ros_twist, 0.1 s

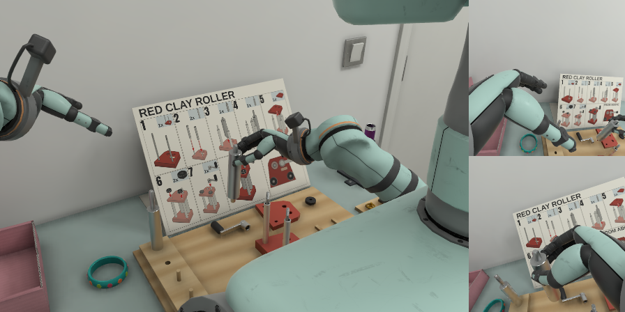R 497 -114 240, 37 81 -46, 91 -42 0, 19, tips 11 22 104, 17 53 105, 3 54 105. L 450 147 394, 14 -81 -57, -99 -17 0, 81, tips 13 10 103, 18 -89 104, 3 -90 105. Base. Camera -91 240 614, 76 -45 -48, -51 -86 0

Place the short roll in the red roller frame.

right_twist: {linear: {x: -0.024, y: -0.198, z: 0.116}, angular: {x: 0.00, y: 0.00, z: 0.00}}
right_gripper: {position: 0.004}
right_thumb: {thumb_x: 0.000, thumb_y: 0.000, thumb_z: 0.000}
right_index: {index_x: 0.000, index_y: 0.000, index_z: 0.000}
right_middle: {middle_x: 0.000, middle_y: 0.000, middle_z: 0.000}
left_twist: {linear: {x: 0.000, y: 0.000, z: 0.000}, angular: {x: 0.00, y: 0.00, z: 0.00}}
left_gripper: {position: 0.081}
left_thumb: {thumb_x: 0.000, thumb_y: 0.000, thumb_z: 0.000}
left_index: {index_x: 0.000, index_y: 0.000, index_z: 0.000}
left_middle: {middle_x: 0.000, middle_y: 0.000, middle_z: 0.000}
cmd_vel: {linear: {x: 0.000, y: 0.000}, angular: {z: 0.00}}
